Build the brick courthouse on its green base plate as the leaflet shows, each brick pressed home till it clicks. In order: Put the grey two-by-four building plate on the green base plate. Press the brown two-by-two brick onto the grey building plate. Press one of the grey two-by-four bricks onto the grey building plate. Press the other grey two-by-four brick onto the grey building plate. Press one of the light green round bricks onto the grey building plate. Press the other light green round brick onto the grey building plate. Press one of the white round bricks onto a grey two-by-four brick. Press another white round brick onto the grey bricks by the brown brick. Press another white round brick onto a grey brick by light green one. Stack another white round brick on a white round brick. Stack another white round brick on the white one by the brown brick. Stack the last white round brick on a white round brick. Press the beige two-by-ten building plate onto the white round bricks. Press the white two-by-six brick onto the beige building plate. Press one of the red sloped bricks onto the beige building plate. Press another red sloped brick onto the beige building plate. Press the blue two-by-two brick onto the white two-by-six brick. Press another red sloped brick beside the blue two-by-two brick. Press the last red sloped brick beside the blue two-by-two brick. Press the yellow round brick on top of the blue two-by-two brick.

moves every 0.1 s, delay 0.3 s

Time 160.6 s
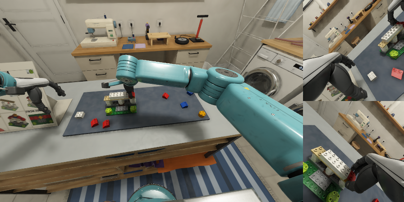C547 R471590348499600500484500599026t515525624i523567625m506566625e548548310 L401575319500600499508499400082t515500624i523405626m506402625e364533233 E493547

R503482500t500495500i500506500m500506500 L536531496500484500500t500496500i500505500m500505500e519501547
R511474502500499500500m500506500 L530526496500487500500t500497500i500505500m500505500e519502541
R521474503500498500500 L523521497500490499500t500499500i500501500m500501500
R535482506500498500500 L516516499500493499500t500494500i500504500m500504500
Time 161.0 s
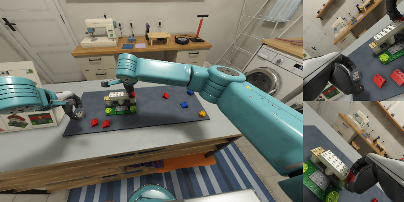C547 R472588348499600500484500599032t515522624i523570625m506569625e549547310 L419590317499600499535500406052t515486624i524420625m506418625e368531248 E493547

R547492508500497500500 L510512499500496500500t499500500i500501500m500501500
R553501508499496500500 L505507499t500494499i500504499m500504499
R553506508499496499500 Lt500501500i500499500m500501500
R552509508500497499500e549504489 Li500499500
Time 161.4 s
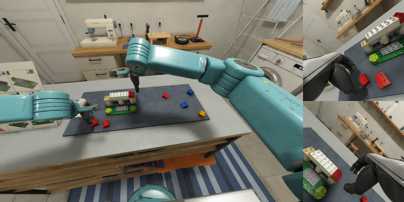C547 R483579349499600500481499598041t515519624i523575625m506575625e557542311 L428599316500600500547500412045t515483624i524423625m506422625e375533262 E493547

R552511509500497499500e548503486
R551513508499497500500e545505483 Lt500502500
R549514508499497500500
R540514506500497500500
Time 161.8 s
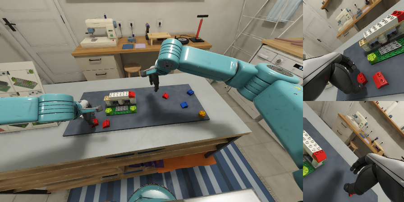C547 R505582353500600500476500597041t515518624i523575625m506575625e578545309 L429600316500600500548500412044t515482624i524423625m506423625e376534264 E493547

R529514504
R516509503500499499500
hold
hold
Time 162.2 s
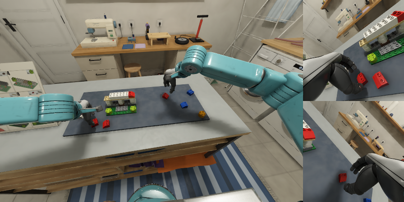C547 R523588356499600500471500596041t515518624i523575625m506575625e595547301 L428600316500600500548500412046t515484624i524423625m506423625e376534264 E493547

hold
L500506500500499500500
L500512500t500497500i500502500m500503500
L500518499t500495500i500505500m500505500
L500518500
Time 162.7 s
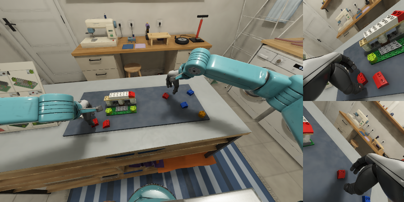C547 R526589356500600500471500596041t515518624i523575625m506575625e598548299 L429600316500600500548500412046t515484624i524423625m506423625e376534264 E493547

L500513500t500496500i500504500m500505500
L500506500t500496500i500504500m500505500
Li500504500m500505500
L500501500t500496500i500504500m500505500
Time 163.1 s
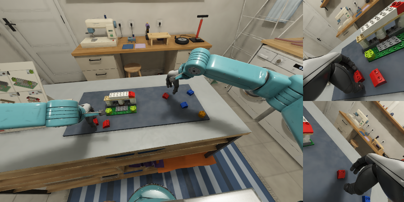C547 R526589356500600500471500596041t515518624i523575625m506575625e598548299 L429605316500600499549500413040t515481624i524426625m506426625e377537265 E493547

Lt500496500i500504500m500505500
Lt500501500i500504500m501500500
Lt500499500i500499500m500501499
L501496501t501489498i499504499m500506498
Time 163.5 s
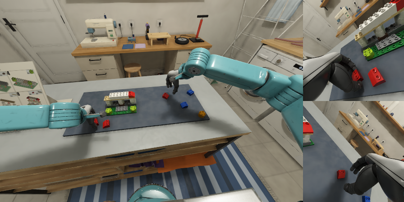C547 R526589356500600500471500596041t515518624i523575625m506575625e598548299 L429608316500600500549500413029t515477624i524432625m506433626e377538265 E493547

L502487503500501500500t502478494i499508497m499511496
L504477509501504500500t502473491i498512496m500513495
L507471517500508500500t502475492e503482502
L511467526500511500500t502475492i499512497m500514495e506480506
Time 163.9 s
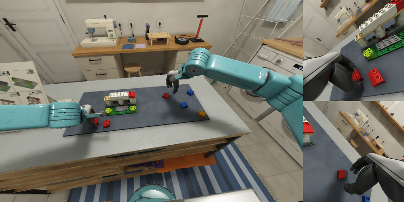C547 R526589356500600500471500596041t515518624i523575625m506575625e598548299 L429607316500600500549500413028t516476624i524432625m506433625e377538265 E493547

L514464534500514500500e509482509
L516466539500516500500e511483511
L517468541501517500500
L515478537501516500500
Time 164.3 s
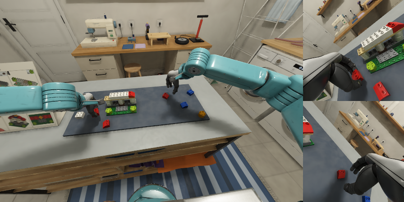C547 R526589356500600500471500596041t515518624i523575625m506575625e598548299 L432594324500600500537500407026t516474624i524433625m507434625e378531266 E493547

L512493529501513499500
L507506519500508499500
L503512509501504500500
L501512502
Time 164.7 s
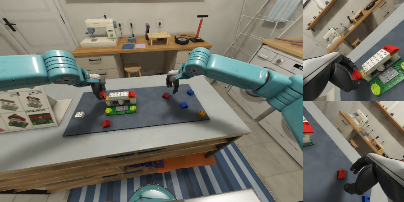C547 R526589356500600500471500596041t515518624i523575625m506575625e598548299 L439583340499600500515500401026t516474624i524433625m507434625e383525271 E493547

hold
hold
hold
L501504500499500500500
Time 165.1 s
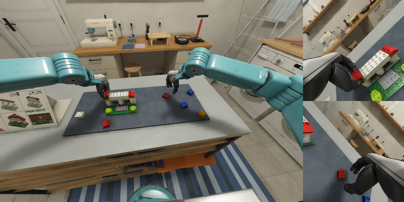C547 R526589356500600500471500596041t515518624i523575625m506575625e598548299 L440587344500600501509501400026t516474624i524433625m507434625e385528274 E493547

L502507501
L502506501
L502503500
L501502500
L500501501
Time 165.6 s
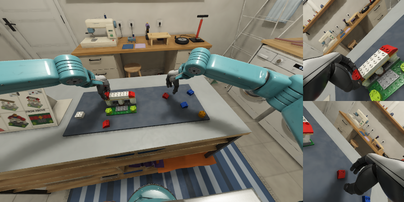C547 R526589356500600500471500596041t515518624i523575625m506575625e598548299 L441588344500600500509500400026t516474624i524433625m507434625e385529274 E493547

L499501501
L499502500
hold
L500504500
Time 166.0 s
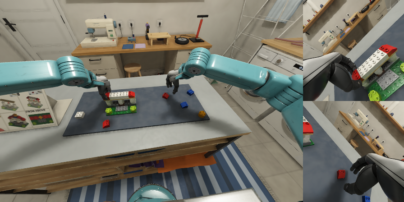C547 R526589356500600500471500596041t515518624i523575625m506575625e598548299 L441589344500600500509500400026t516475624i524433625m507434625e386529275 E493547

L500509500
L500513499e500504501
L499513499e502502502
hold
hold
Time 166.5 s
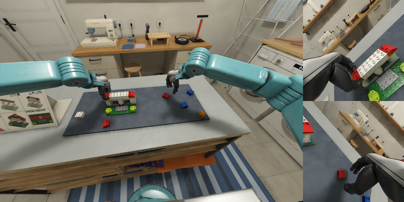C547 R526589356500600500471500596041t515518624i523575625m506575625e598548300 L441589344500600500509501400026t516475624i524434625m507434625e386529275 E493547

hold
hold
R514503507500496500500t500498500i501503500m500502500 L500507499
R530506514500491500500 L500503500t501480495i498509498m499510497
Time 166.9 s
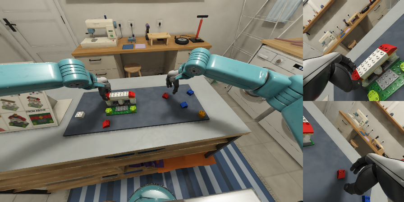C547 R526589356500600500471500596041t515518624i523575625m506575625e598548300 L441591344500600501509501400025t516475624i524434625m507434625e386529275 E493547

R542509518500488501500i500502500 L500502500500500500500t500493499i499503500m500503499
R546511519500486501500 L500501500t500501500i500499500m500499500
R548512520500486500500e518498485 Lt500501500
R546513520500487500500 L500500500t500502500i500498500m500499500
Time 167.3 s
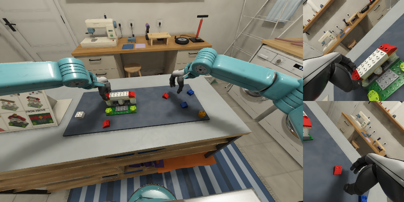C547 R534591360500600500463500593045t515517624i524577625m506577625e602549297 L441590344500600500509500400026t515475624i524434625m507434625e386529275 E493547

R539511516500489500500 L499492500t500502500i500498500m500498500
R530511512500491500500 L496483498t500505500i500494500m500493500
R519509508501494500500 L488476494500501500500t500505500i500494500m500492500
R511509505501496499500 L478474489500502500500t500503500m499494500
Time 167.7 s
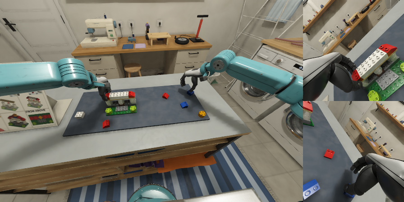C547 R553596367500600499446500584045t515517624i524577625m506577625e610549290 L441590344500600501509501400031t515477624i524431625m507432626e386529275 E493547

R505506502 L467475485500503500500m499498500
L460477481499503500500e474495463
L456481479499504500500e474498459
L455483478499504500500
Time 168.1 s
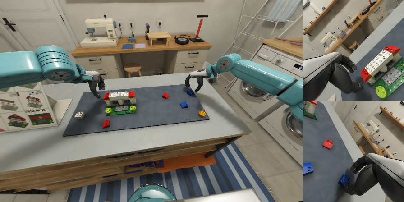C547 R560599370500600500440500580045t515517624i524577625m506577625e610550289 L436581342500600501508501400041t515482624i524426625m507425626e381526269 E493547

L454486477499504500500
L454488477499504500500
L454489478499504500500
L455492479499503500500
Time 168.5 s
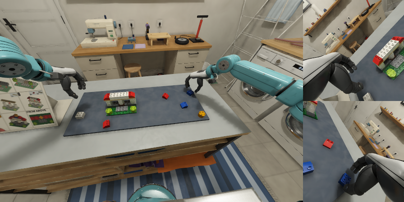C547 R561600371500600500439500579045t515517624i524577625m506577625e610551289 L416573332500600501502501400042t515482624i524425625m506424626e371526253 E493547

L462497482500503500500
L472502486
L485503493499501501500
L495502498
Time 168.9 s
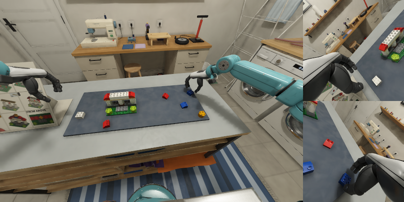C547 R561600371500600500439500579045t515517624i524577625m506577625e610551289 L397569323500600500497500400042t515482624i524425625m506424626e365531236 E493547

hold
L500500500500500500500
L500500500
hold
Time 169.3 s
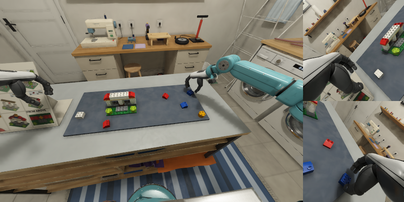C547 R561600371500600500439500579045t515517624i524577625m506577625e610551289 L392570320500600500495500400042t515482624i524425625m506424626e364533230 E493547

R500501500
R500506500500500501500
R500512500499499501500t500503500i500498500m500498500
R500516500t500505500i500496500m500496500
R500516500i500496500m500496500
R501512500t500504500i500496500m500496500
